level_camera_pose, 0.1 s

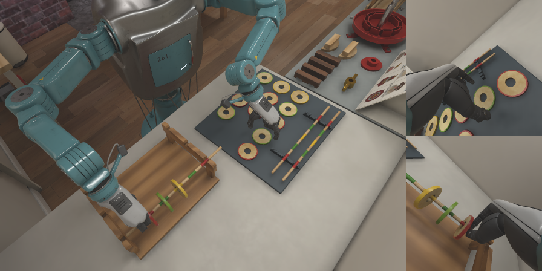R -198 637 176, 0 100 0, 71 0 -70, 0, tips 16 37 124, 16 56 125, 6 44 67. L 153 694 476, 0 100 0, -83 0 55, 52, tips 15 -1 124, 15 -93 126, 6 -43 74. Base. Camera 742, -6 83 56, 100 7 0
R450659294500600500571500430000t500500500i500500500m500500500 L538674369500600500417500555052t500500500i500500500m500500500 B500500500

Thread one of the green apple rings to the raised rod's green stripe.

Rt501505498i501495498
